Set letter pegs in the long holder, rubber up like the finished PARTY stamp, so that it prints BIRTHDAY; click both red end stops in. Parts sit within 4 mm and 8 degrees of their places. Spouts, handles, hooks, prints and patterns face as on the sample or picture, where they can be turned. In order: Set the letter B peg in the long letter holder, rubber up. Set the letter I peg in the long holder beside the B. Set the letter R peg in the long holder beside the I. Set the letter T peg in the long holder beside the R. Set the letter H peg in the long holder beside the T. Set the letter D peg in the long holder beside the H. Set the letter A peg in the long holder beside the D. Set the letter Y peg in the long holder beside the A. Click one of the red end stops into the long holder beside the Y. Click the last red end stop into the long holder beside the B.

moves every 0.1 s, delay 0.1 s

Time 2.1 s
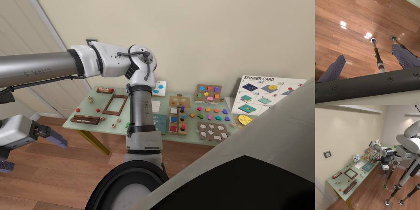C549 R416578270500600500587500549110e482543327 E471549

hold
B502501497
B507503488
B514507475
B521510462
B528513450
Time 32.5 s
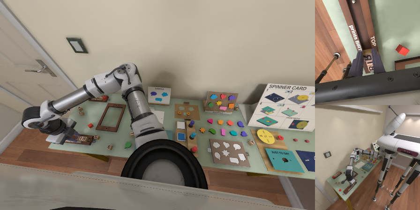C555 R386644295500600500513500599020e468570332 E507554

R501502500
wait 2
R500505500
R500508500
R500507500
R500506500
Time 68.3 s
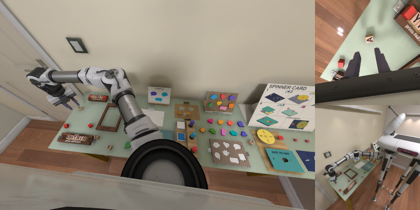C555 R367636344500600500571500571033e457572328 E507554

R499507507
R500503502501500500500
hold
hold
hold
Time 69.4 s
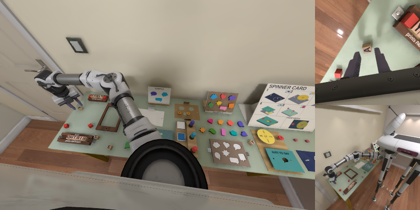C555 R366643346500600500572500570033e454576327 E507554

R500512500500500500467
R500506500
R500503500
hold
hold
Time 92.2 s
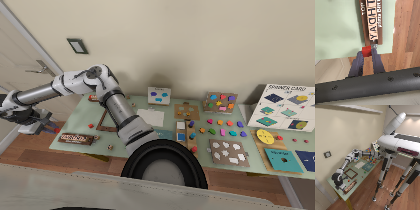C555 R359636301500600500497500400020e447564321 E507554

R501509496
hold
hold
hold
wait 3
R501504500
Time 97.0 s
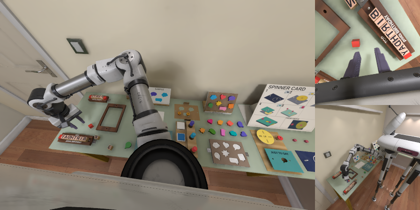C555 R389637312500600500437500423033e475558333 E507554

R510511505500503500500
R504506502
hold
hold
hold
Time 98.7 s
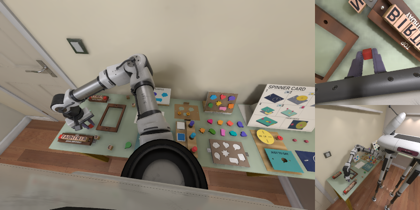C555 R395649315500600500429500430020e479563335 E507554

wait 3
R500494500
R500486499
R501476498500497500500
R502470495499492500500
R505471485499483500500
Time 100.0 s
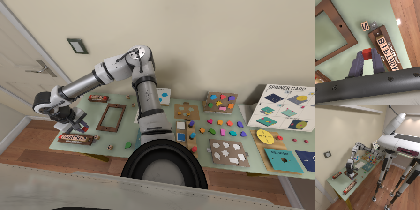C555 R400634302500600500466500406020e482555334 E507554

R507514481499486500500
R504513491499493500500
R501508497
hold
hold
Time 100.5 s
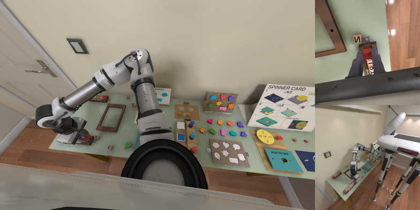C555 R402640294500600500490500401020e480558334 E507554

hold
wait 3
R500504500
R499509500
R498511500
R498511500
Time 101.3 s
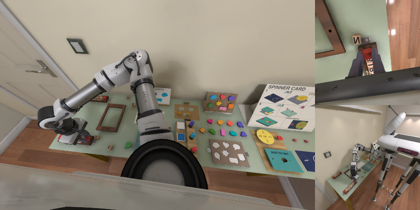C555 R402642294500600500490500401020e480559334 E507554

R499509500
R500508500
hold
R500502500
hold
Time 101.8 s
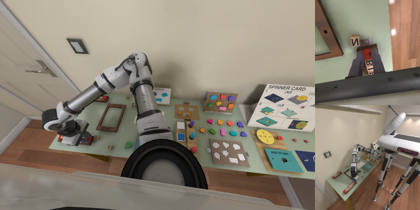C555 R402646294500600500490500401020e479561335 E507554

hold
R500503500
R500506500
R500509500
R500511500
R501511500
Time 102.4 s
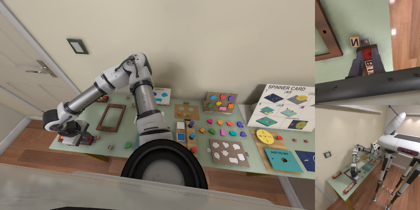C555 R401647294500600500490500401020e478562335 E507554

R501511500
hold
hold
R500505500
R500500500
R500499500
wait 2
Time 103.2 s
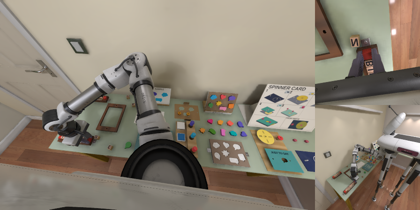C555 R402647294500600500490500401020e478561335 E507554

R500499500500500500513
hold
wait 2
R500499500
hold
R500496500
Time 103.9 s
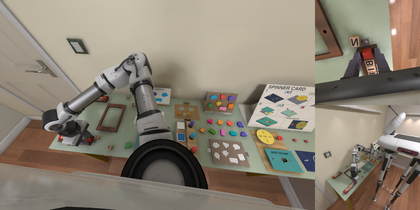C555 R402646294500600500490500401033e478561335 E507554

R500489500
R496476500500500500540
R489463501500500500540
R477458502500500500540
R464461503500500499540
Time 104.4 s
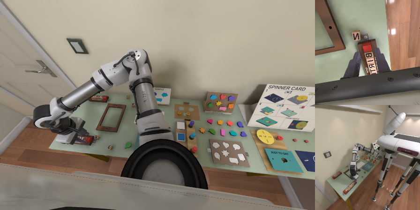C555 R400637294499600500490500401033e479556334 E507554

R454468504500500499537
R451475505
R457482504
R470489503
R483495502
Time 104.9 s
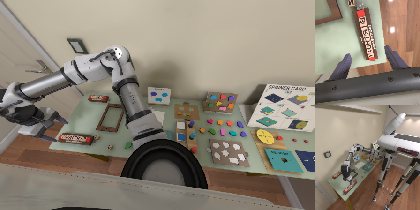C555 R378621296501600500490500401077e463552327 E507554

R493499501
hold
hold
hold
hold
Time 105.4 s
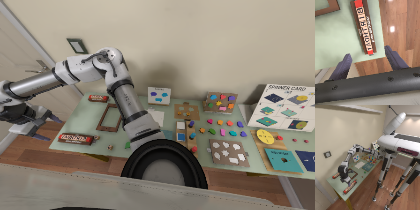C555 R374620296500600500490500401077e459553326 E507554

hold
hold
hold
hold
hold
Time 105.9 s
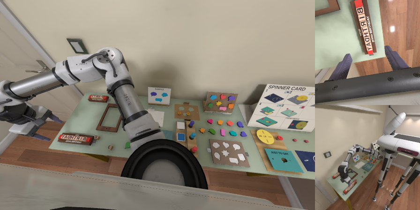C555 R374620296500600500490500401077e459553326 E507554

done
